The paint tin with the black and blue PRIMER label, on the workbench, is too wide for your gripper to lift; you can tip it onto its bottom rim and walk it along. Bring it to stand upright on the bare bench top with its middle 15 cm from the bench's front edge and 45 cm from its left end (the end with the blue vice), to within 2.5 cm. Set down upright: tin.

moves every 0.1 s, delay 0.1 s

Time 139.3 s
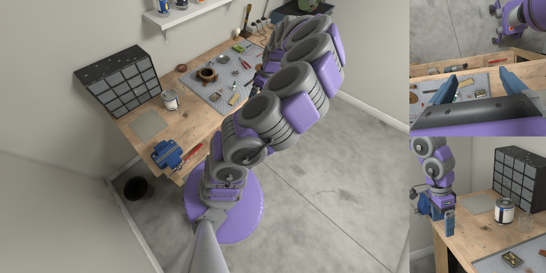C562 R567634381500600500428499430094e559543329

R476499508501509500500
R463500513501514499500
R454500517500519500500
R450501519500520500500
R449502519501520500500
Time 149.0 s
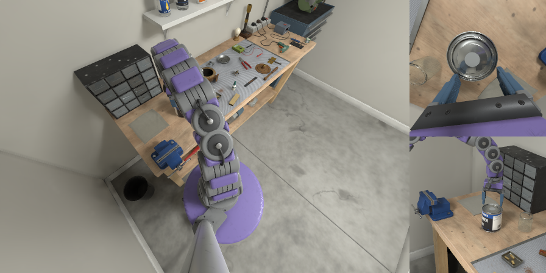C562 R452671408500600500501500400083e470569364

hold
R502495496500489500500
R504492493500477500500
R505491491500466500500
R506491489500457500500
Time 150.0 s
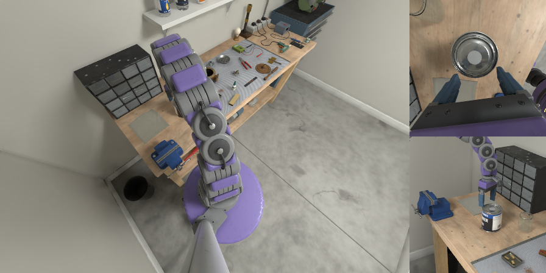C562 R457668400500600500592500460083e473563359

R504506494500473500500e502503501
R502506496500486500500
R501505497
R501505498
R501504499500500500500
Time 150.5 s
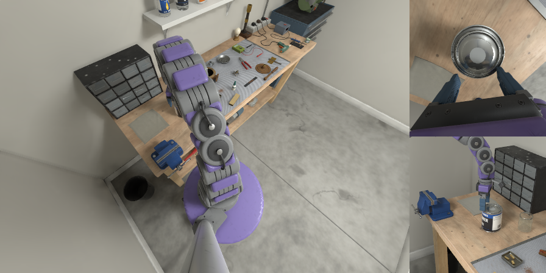C562 R458672398500600500600500494083e474564360

R500504499
R500506499
hold
hold
R501506498
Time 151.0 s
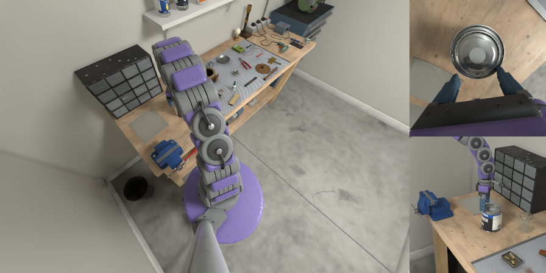C562 R458672399502600500600498494083e473565360

R503506497
R504506495
R506506492
R508506491
R508506491
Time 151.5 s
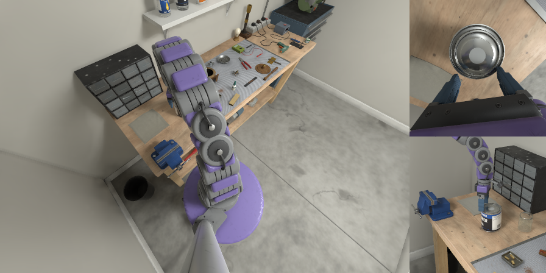C562 R460672397502600501600498494083e473564359

R506506493499504502500
R505506495499508502500
R503506496498512502500
R501506498498515503500
R499506502499519503500
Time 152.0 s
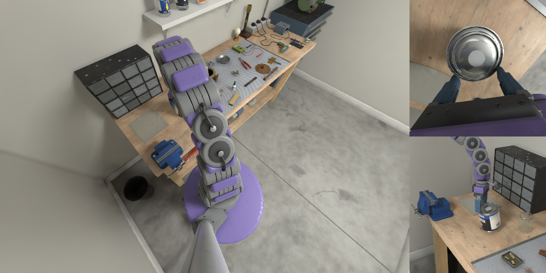C562 R462673395503600501598498482084e474564358

R497506504499522503500
R496505506500525503500
R497505508500527503500
R498506509500527503500
R499506509500528503500
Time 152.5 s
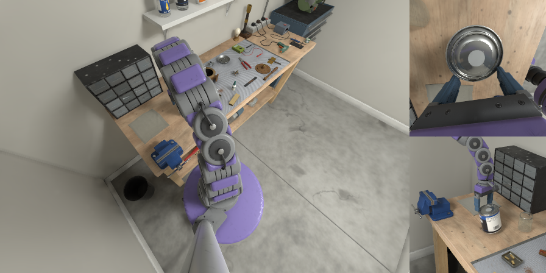C562 R461673399503600500581498442083e473565359

R500506508501528503500
R501506508502528503500
R502506508502527503500
R503506509502527504500
R503506508502528503500
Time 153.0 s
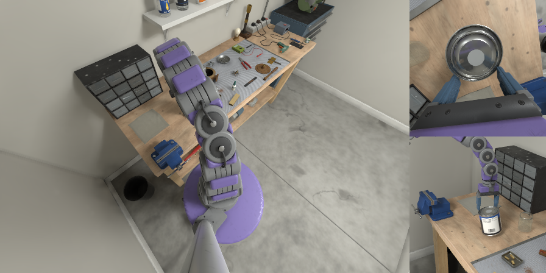C562 R462673403503600499543498410084e473568362

R504506507502528503500
R505507506502527502500
R506507507502527502500
R506507506503528502500
R507506506503528502500
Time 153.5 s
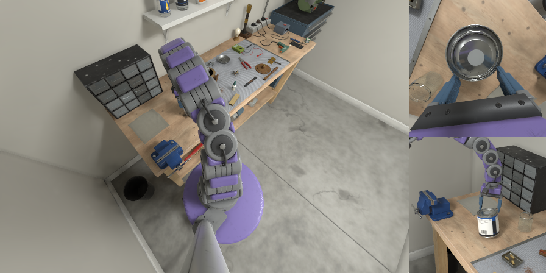C562 R465673407502600497493497400084e476569366

R507506505503528501500
R507507504504527501500
R508507503504527501500
R508507503503528500500
R508507503503526500500
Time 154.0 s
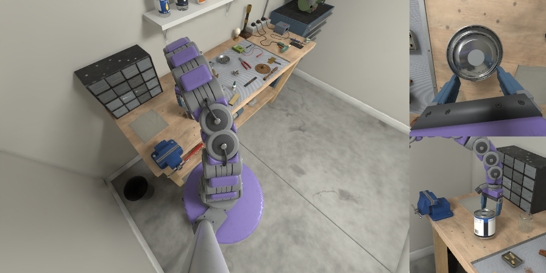C562 R469673409500600497445498416084e479569367

R507507502504524499500
R508507500504521499500
R508507500503517499500
R509506500503513499500
R509506499503509498500
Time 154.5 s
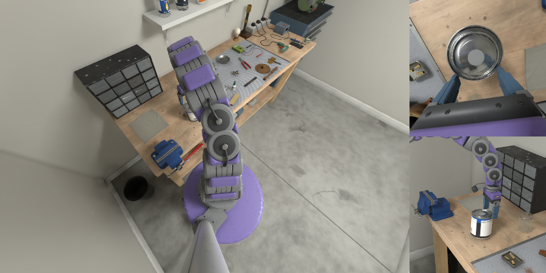C562 R473673409498600497418497443084e482569368

R509506498503505498500
R509506498
R509506499
R509506500
R510505500
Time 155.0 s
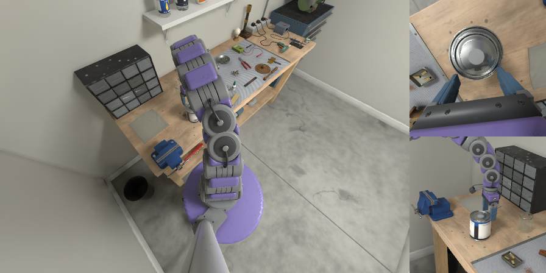C562 R477672408498600498415497447085e486568367

R512504499
R511503498
R508501499
R506498500
R504494500
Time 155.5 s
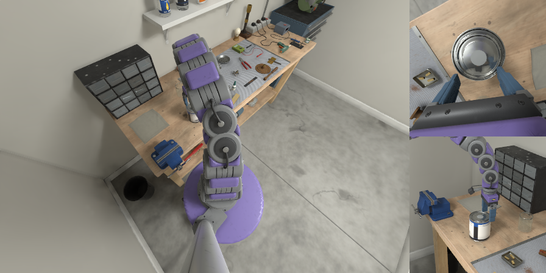C562 R481672407499600499415498448084e488566366

hold
hold
R500498499
hold
hold
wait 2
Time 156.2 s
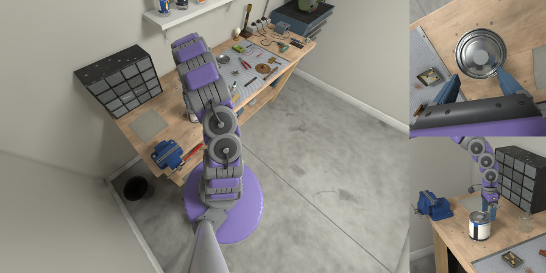C562 R481671407500600500415500448083e487565364

R499498498
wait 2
R500499499
hold
R500492499500500500511
R500480498
R501466495e499481487
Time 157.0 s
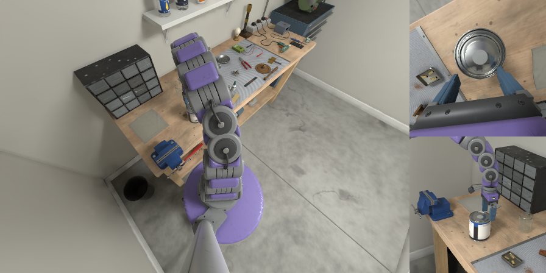C562 R481670407500600500415500448088e487565364

R503454489
R504451482
R505455475
R505468477
R503486487
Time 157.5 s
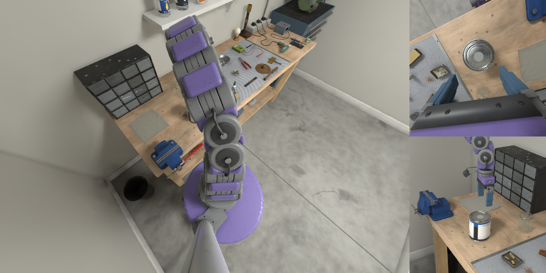C562 R483648401500600501415500448094e488549351

hold
hold
hold
hold
hold
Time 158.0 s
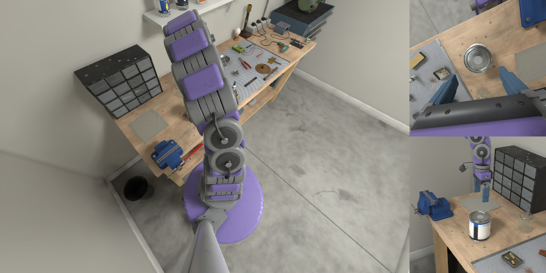C562 R483645398500600500415500448094e488547349

hold
hold
hold
hold
hold
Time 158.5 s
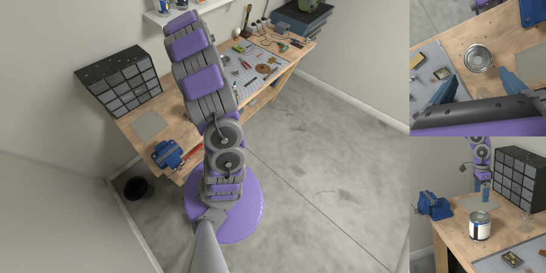C562 R483645398500600500415500448094e488547349

hold
hold
hold
hold
hold
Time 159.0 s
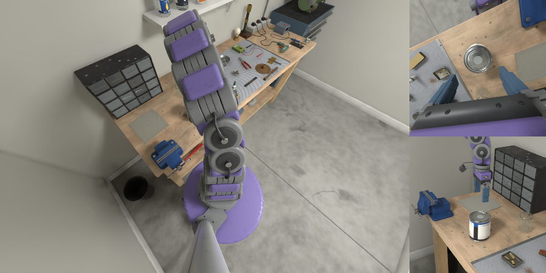C562 R483645398500600500415500448094e488547349

done
